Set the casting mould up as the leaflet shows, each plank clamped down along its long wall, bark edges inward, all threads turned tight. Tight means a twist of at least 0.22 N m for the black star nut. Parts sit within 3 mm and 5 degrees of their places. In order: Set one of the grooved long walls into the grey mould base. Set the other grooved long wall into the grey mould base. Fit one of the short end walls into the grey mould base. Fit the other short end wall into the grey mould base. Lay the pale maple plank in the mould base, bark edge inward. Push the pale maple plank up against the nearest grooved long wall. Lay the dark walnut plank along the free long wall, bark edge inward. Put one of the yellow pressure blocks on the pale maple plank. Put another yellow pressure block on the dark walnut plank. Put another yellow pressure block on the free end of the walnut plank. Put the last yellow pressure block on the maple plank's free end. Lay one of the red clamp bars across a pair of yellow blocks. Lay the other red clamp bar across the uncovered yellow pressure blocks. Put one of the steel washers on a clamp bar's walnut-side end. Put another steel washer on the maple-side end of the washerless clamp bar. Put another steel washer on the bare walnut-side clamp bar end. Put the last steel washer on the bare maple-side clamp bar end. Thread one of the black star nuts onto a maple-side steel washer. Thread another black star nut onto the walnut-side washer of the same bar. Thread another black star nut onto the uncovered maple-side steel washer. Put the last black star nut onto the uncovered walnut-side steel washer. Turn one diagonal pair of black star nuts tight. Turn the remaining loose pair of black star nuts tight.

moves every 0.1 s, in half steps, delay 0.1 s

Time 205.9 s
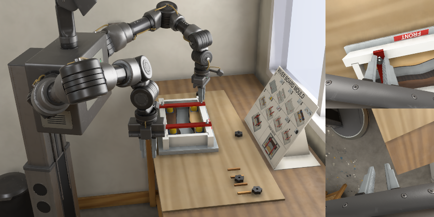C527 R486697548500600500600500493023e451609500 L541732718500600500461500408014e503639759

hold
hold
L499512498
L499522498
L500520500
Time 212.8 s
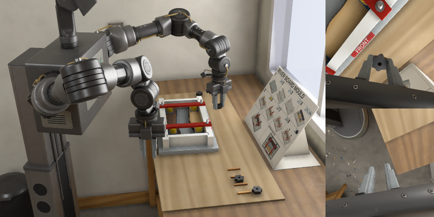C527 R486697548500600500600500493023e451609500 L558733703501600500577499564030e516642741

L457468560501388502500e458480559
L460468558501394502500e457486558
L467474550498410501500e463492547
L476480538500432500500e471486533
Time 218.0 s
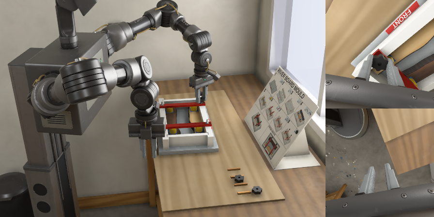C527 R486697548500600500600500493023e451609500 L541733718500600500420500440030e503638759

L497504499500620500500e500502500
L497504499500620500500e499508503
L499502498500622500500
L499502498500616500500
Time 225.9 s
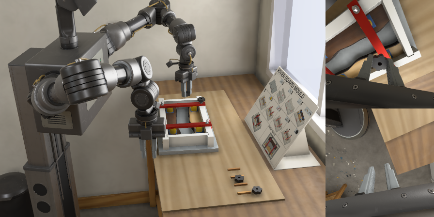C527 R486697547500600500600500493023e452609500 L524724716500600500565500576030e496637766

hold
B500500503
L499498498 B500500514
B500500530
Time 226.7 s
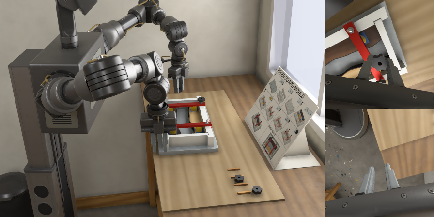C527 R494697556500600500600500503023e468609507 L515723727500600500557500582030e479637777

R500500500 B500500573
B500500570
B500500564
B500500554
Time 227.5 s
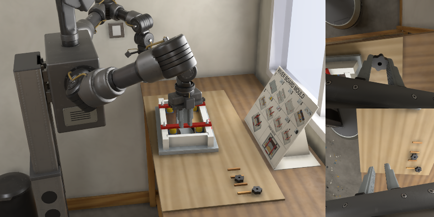C527 R517697596500600500592500539023e509609537 L475724763500600500523500597030e427637795

hold
hold
hold
hold
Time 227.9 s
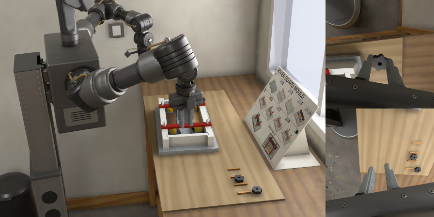C527 R518697595500600500592500539023e509609537 L475723762500600500523500597030e427637795

hold
hold
hold
L516500472500496500500e531480486
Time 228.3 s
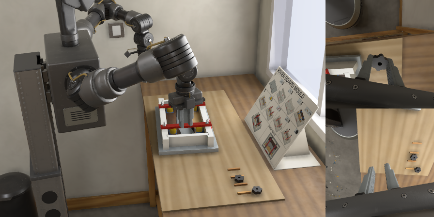C527 R517697595501600500592500539023e508609537 L475724763500600500523500597030e427637795

L532500444500492500500e564470471
L549500413500490500500e598468454
L558500394500488500500
L564500381500486500500
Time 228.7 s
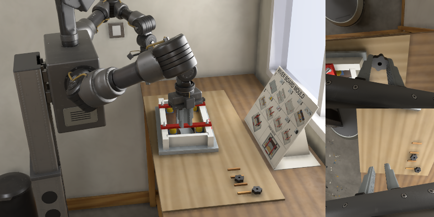C527 R517697596501600500592500539023e508609537 L480724754500600500519500598030e438633790

L564502383500486500500
L562502385500486500500
L560500390499486498500e596494415
L551500405497488499500e575492426
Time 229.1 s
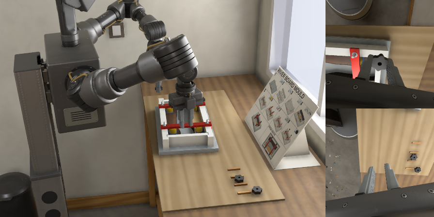C527 R518697595500600500592500539023e508609537 L493724731500600501509499600030e461631776

L540500426497492499500
L522500459500496500500
hold
hold
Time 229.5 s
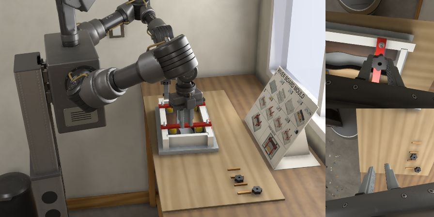C527 R518697595500600500592500539023e508609537 L501724715500600500503500600030e473630763

hold
hold
hold
L486502499500496500500
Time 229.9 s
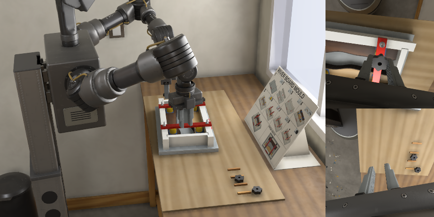C527 R517697595501600500592500539023e508609537 L501724716500600500503500600030e473630763

L470506501499494498500
L464514502499494498500
L472518503498496501500
L485520502
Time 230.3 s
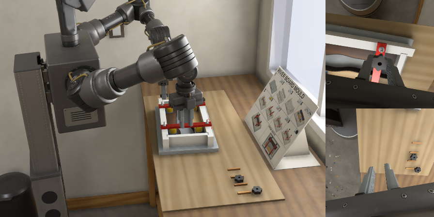C527 R518697595500600500592500539023e508609537 L497725716500600500501500600030e472631765

L496518500
L502516499
L502514499
L500512500
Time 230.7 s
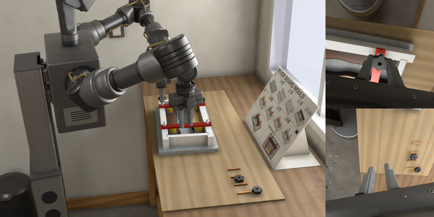C527 R518697595500600500592500539023e508609537 L495729716499600500499500600030e472634766

L498512501
L498510501
L498512501500500500500
hold
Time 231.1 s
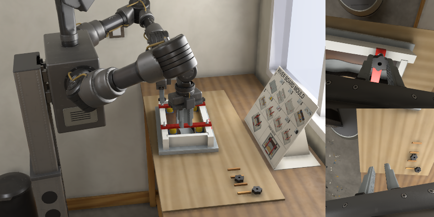C527 R517697595501600500592499539023e509609537 L495730716500600500499500600030e472635766

hold
L498500501
L498492501
L498490501
hold
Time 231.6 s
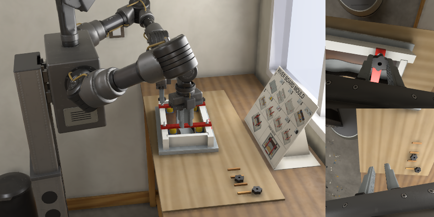C527 R518697595500600500592500539023e508609537 L495730716500600500499500600030e472634766

L497500499
L500506500
L500512500
L500516500
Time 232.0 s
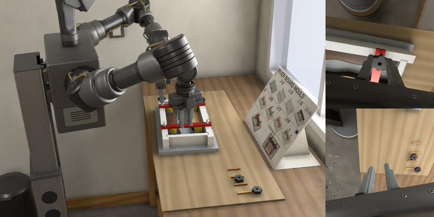C527 R517697595501600500592499539023e508609537 L495730716500600500499500600030e472634766

hold
hold
hold
L500506500
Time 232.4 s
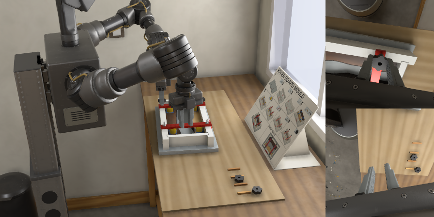C527 R518697595500600500592500539023e508609537 L494731716500600500499500600030e472636766

L500512500
L500512500
hold
hold
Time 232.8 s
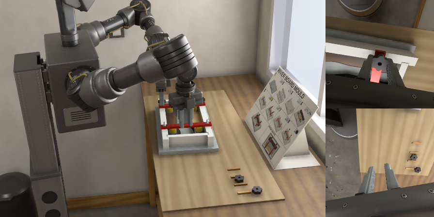C527 R517697595500600500592500539023e508609537 L495733716500600500499500600030e472637766

L501504497500544500500e502494496
L501504497500590500500
L501504497500618500500
L501504497500622500500e502494496
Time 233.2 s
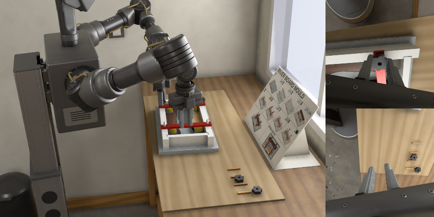C527 R517697595501600500592500539023e508609537 L495733716500600500535500594030e473636766

L501504497500622500500
L499504498500622500500
L499504498500622500500e503492494
L499504498500624500500
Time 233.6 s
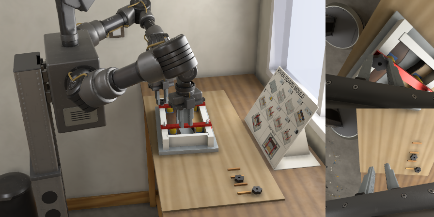C527 R517697595501600500592500539023e509609537 L495733716500600500593500538030e473635765

L499504498500622500500
L499504498500620500500
L499504498500622500500e504492491
L499504498500624500500
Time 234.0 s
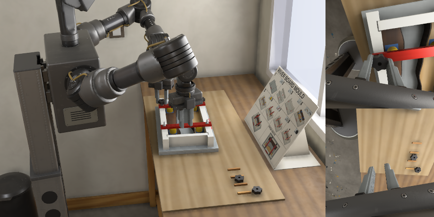C527 R517697595500600500592500539023e509609537 L495733716500600500591500459030e473633764

L499504498500622500500
L499504498500622500500e503492494
L499504498500622500500
L499504498500622500500
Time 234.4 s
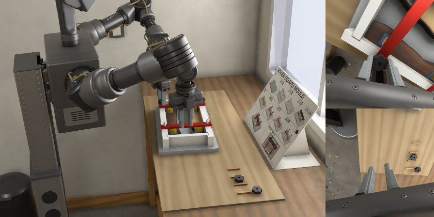C527 R517697595501600500592500539023e508609537 L495733716500600500532500405030e473631763

L499504498500622500500
L499504498500624500500e504492491
L499504498500624500500
L499504498500622500500
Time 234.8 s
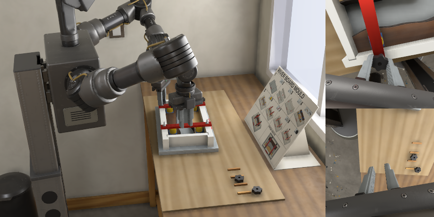C527 R517697595500600500592500539023e509609537 L495733716500600500452500412030e474630762

L499504498500620500500
L499504498500622500500e504494491
L499504498500624500500
L499504498500622500500e500512504
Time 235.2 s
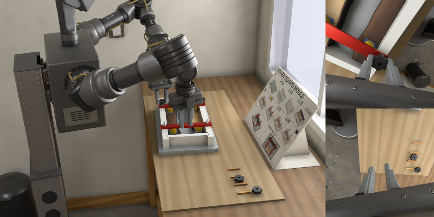C527 R517697595501600500592500539023e509609537 L495733716500600500403500475030e474628761

L499504498500622500500
L499504498500620500500
L499504498500622500500
L499504498500614500500
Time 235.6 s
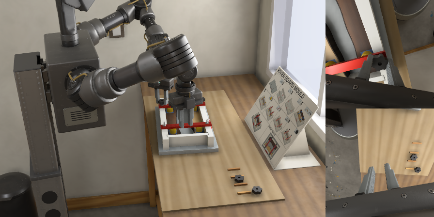C527 R517697595501600500592500539023e509609537 L495733716500600500415500553030e474629762

L499502498500578500500
L499502498500536500500
hold
hold
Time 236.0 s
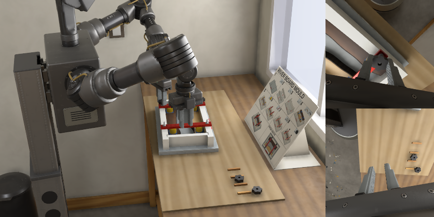C527 R517697595500600500592500539023e509609537 L495733716500600500446500584030e474629762

L499502498500500500512
hold
L500502500
hold
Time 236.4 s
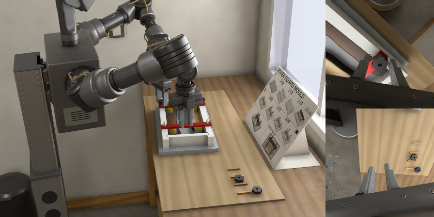C527 R518697595500600500592500539023e509609537 L494733716500600500446500584042e474629762

hold
L500500500
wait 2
R522516490500522500519 L500474500e492472498
R545534482501546502500 L498446504500496500500
R571552470501570502500 L486422515500472500500
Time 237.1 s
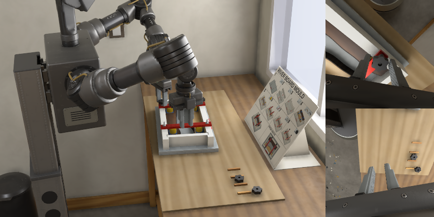C527 R519698595500600500594500535026e509610537 L495732716500600500446500584042e473628762

R585562464500584500500 L473412530500442500500
R593568461499594498500 L463408543500418500500
R594568463499596498500e522550501 L454414552500404500500e415444545
R596568462499596498500e522548506 L451418555498400501500e409448542
